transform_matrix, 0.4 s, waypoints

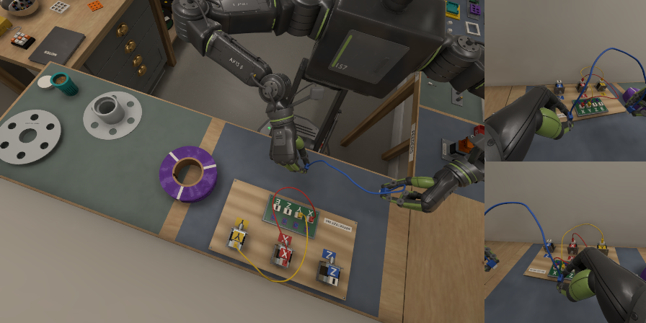R 450 -70 160, 3 71 -71, 100 -4 0, 4, tips 15 33 125, 16 58 126, 7 45 63, -10 43 56, -22 42 51. L 448 151 175, 3 -72 -69, -100 -5 1, 3, tips 15 -34 125, 16 -59 127, 7 -45 63, -10 -43 56, -22 -42 51. Base. Camera 702 -200 717, -35 -5 -94, -33 94 7
right matrix: 0.029 0.999 0.034 0.450 0.706 -0.045 0.707 -0.070 0.708 0.003 -0.706 0.160; gripper: 0.004; thumb: 0.015 0.033 0.125; index: 0.016 0.058 0.126; middle: 0.007 0.045 0.063; ring: -0.010 0.043 0.056; little: -0.022 0.042 0.051
left matrix: 0.044 -0.998 0.034 0.448 -0.691 -0.055 -0.721 0.151 0.722 0.008 -0.692 0.175; gripper: 0.003; thumb: 0.015 -0.034 0.125; index: 0.016 -0.059 0.127; middle: 0.007 -0.045 0.063; ring: -0.010 -0.043 0.056; little: -0.022 -0.042 0.051
base: 0.000 0.000 0.000

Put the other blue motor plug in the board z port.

right matrix: -0.011 0.999 0.046 0.484 0.705 -0.025 0.709 -0.091 0.709 0.040 -0.704 0.086; gripper: 0.000; thumb: 0.017 0.046 0.121; index: 0.018 0.046 0.122; ring: -0.011 0.043 0.056; little: -0.022 0.041 0.051
left matrix: 0.029 -0.998 0.047 0.482 -0.692 -0.054 -0.720 0.140 0.721 -0.012 -0.693 0.162; gripper: 0.000; thumb: 0.016 -0.045 0.122; index: 0.018 -0.047 0.122; little: -0.021 -0.041 0.051
